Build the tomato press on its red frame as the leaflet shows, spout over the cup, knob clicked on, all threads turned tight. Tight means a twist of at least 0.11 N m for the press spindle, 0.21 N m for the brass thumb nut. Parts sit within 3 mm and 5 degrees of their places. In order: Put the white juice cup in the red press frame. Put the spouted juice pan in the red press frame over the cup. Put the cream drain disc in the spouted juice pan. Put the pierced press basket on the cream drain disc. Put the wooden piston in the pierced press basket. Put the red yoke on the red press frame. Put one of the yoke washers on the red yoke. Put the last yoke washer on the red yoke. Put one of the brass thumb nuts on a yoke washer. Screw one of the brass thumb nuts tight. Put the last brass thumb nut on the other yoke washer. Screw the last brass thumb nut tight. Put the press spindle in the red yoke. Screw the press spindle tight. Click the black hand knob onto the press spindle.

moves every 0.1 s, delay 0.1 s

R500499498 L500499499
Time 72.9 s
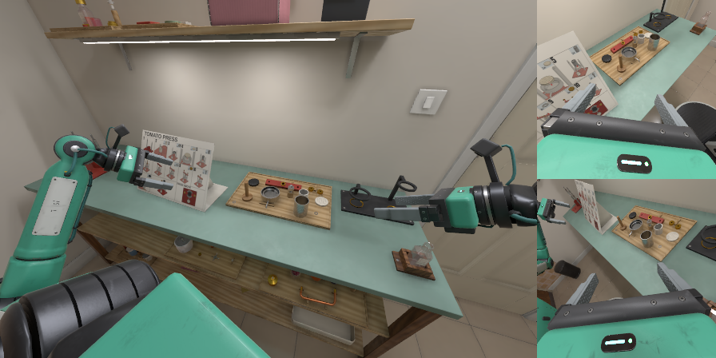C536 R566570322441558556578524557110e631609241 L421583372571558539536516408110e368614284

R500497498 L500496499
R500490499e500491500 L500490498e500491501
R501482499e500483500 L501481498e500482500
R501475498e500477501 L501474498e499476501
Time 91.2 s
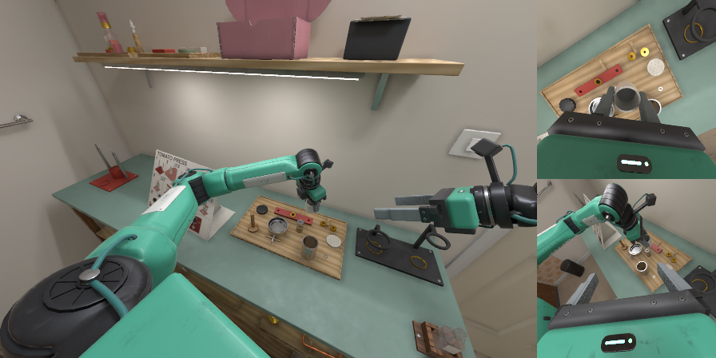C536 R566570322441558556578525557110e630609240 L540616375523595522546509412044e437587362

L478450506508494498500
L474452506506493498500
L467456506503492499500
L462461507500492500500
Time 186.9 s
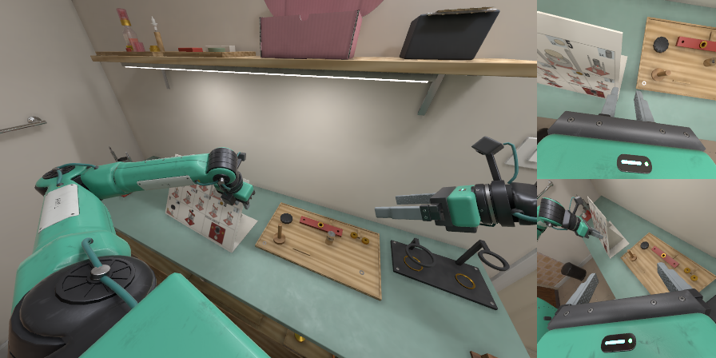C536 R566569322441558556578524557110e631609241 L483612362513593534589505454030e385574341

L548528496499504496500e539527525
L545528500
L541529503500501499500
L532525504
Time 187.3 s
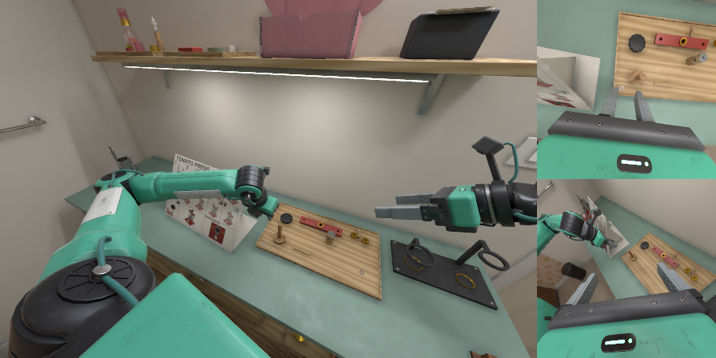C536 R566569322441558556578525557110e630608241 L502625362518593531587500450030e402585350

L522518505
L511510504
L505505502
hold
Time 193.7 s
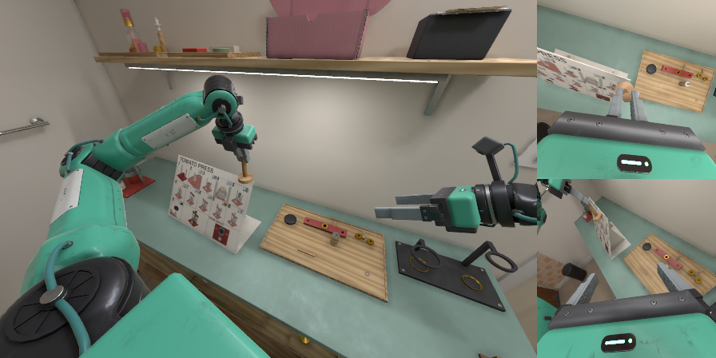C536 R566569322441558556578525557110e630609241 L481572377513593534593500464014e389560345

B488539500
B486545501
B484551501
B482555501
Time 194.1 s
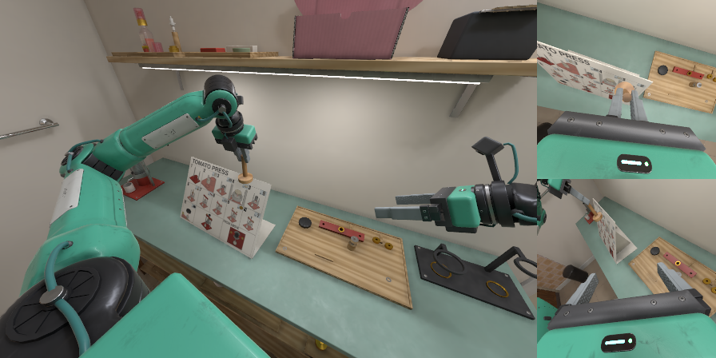C536 R566569322441558556578525557110e630609241 L481572377513593534593501464014e389560345

B481559500
B480563500
B479566501
B478568501
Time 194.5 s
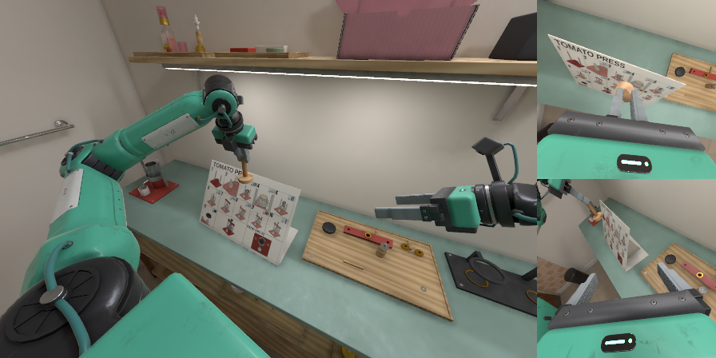C536 R566569322441558556578525557110e630609241 L481572377513593534593500464014e389560345

B478570501
B478571501
B478571501
B478571501
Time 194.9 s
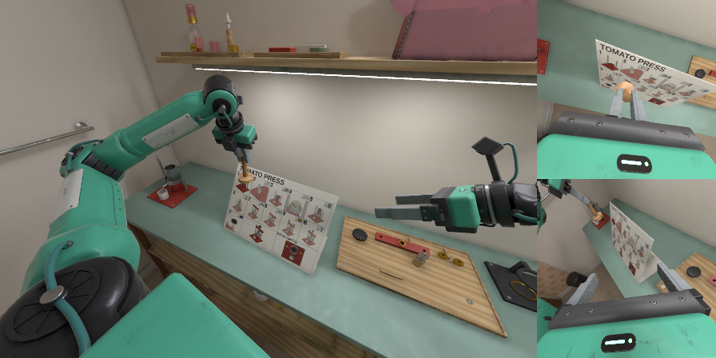C536 R566569322441558556578524557110e631609241 L481572377513593534593500464014e390560345

B478570501
B478567501
B479565500
B480562500
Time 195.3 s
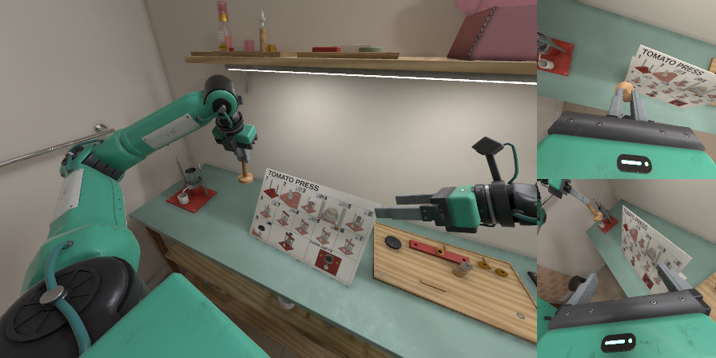C536 R566569322441558556578524557110e631609240 L481572377513593534593500464014e390560345

B482558501
B483553501
B485549500
B486544500
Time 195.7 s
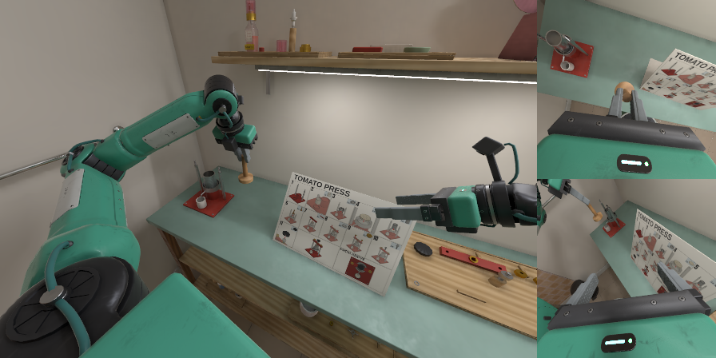C536 R566569322441558556578524557110e631609240 L481572377513593534593500464014e391560345

B488537501
B490531501
B492525500
B494518500
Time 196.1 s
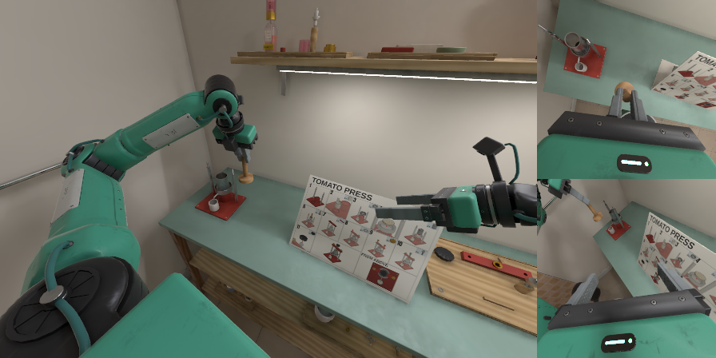C536 R567569322441558556578524557110e631609240 L481572377513593534593500464014e391560345

B497511500
hold
hold
hold
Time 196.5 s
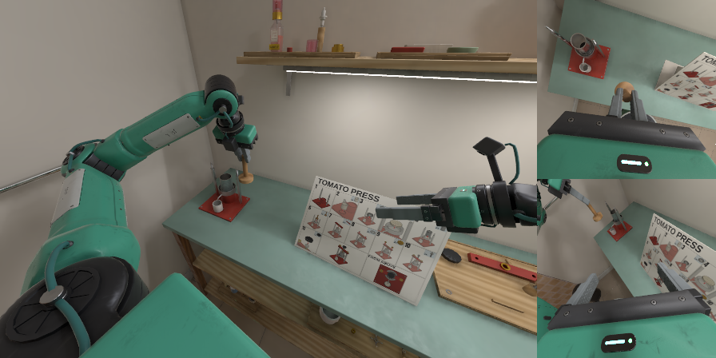C536 R567569322441558556578525557110e631609240 L481572377513593534593500464014e390560345

hold
hold
hold
hold
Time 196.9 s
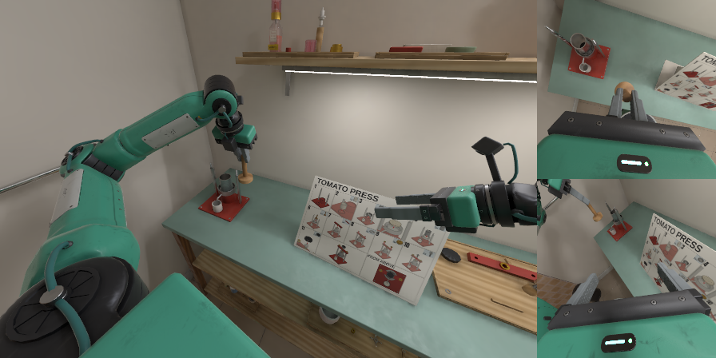C536 R566569322441558556578524557110e631609241 L481572377513593534593500464014e390560345

hold
L494499502
L485499507500499500500
L472500514500497500500
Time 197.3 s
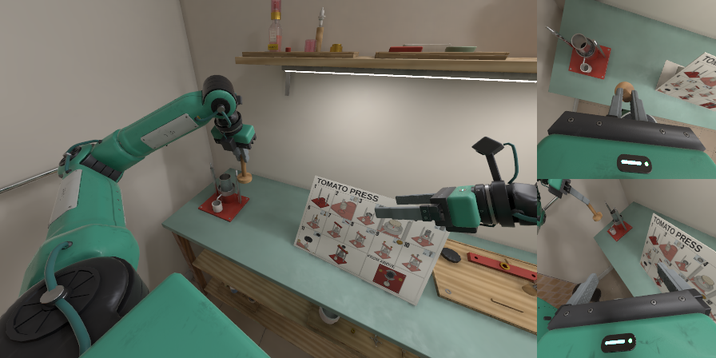C536 R566569322441558556578525557110e630609241 L478573379513593534593500464014e387560343

L462502521500496500500
L455504526501496500500
L454506529501496500500
L456508531500496500500
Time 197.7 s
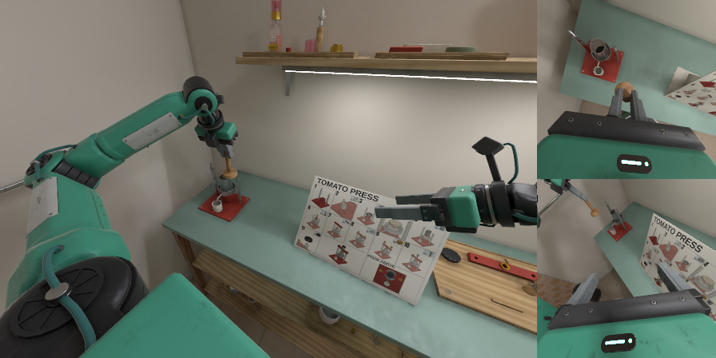C536 R566569322441558556578524557110e631609241 L461575390511593535595500470014e377560333

L458511533500497500500
L462516536501497501500
L468521537501497501500
L480528539
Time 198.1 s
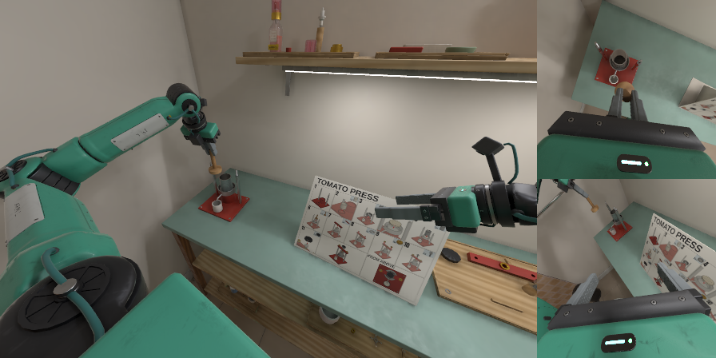C536 R566569322441558556578524557110e631609241 L444582405509593535597500474014e372560328

L491533540501498500500
L503537538
L510536534
L513530527
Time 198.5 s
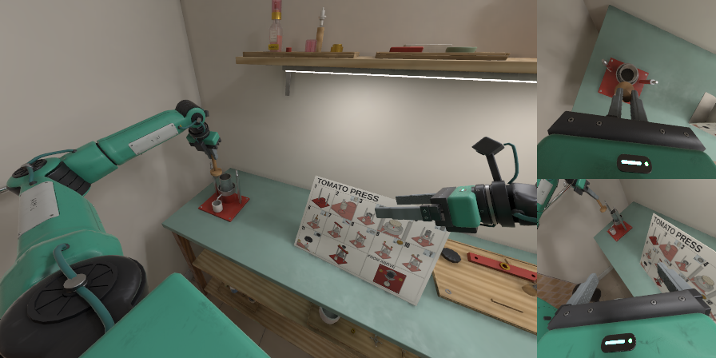C536 R566569322441558556578524557110e631609240 L443597422509593535597500476014e377563333

L511521519
L508512510
L504505504e506499507
hold
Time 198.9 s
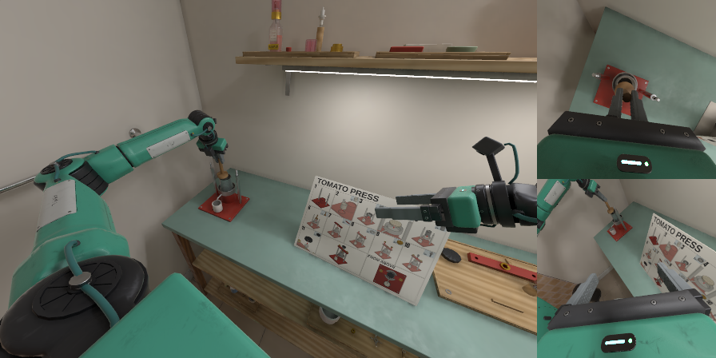C536 R566569322441558556578524557110e631609240 L446604428508593536597501476014e381565337

L501498499
hold
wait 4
L501499500
L502500502
